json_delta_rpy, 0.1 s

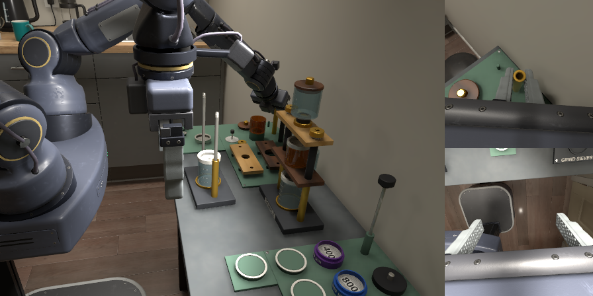R 303 -321 272, 0 0 -100, 0 -100 0, 110. L 709 280 83, 51 49 -71, 69 -72 0, 15. Base. Camera 276 -710 503, 22 86 -47, 97 -22 4

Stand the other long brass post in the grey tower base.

{"left": {"position": {"x": 0.2, "y": -0.4, "z": 13.1}, "grip": 0.00}}
